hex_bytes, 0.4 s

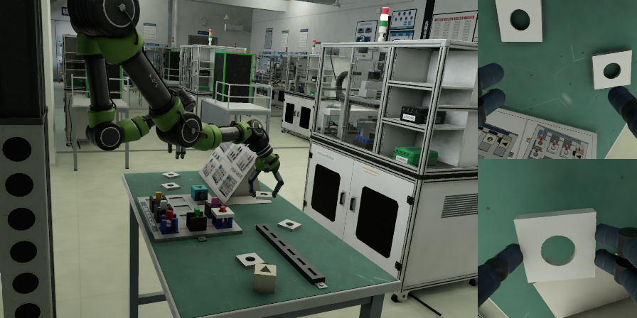R 126 470 1397, -1 100 0, -100 -1 1, 55, tips 0 -36 145, 12 36 147, -12 37 147. L -244 401 1654, 0 100 0, -53 0 85, 85, tips 0 51 146, 12 -51 146, -12 -51 147. Base. Camera 530, 2 24 97, 100 -7 0

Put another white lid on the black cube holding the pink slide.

A40BD465C7FE802599AEC800800800800800800800800800800800800800800800543800800800800800800800800800800800800
